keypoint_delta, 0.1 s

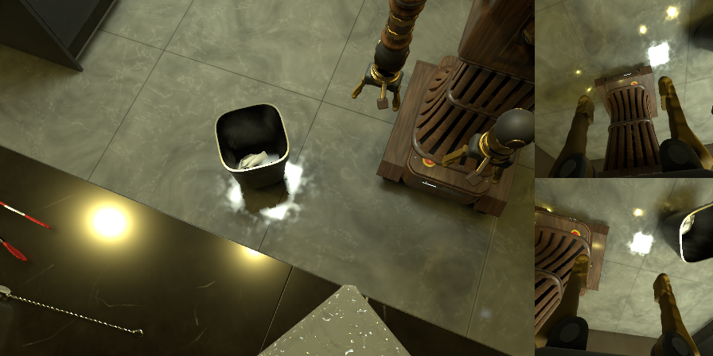R 226 989 581, 0 100 0, -92 0 39, 100. L 414 922 345, 0 100 0, -92 0 39, 100. Camera 1582, -7 94 34, 100 7 0

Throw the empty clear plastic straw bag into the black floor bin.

R500488500500500500500500500 L500488500499500501499500501
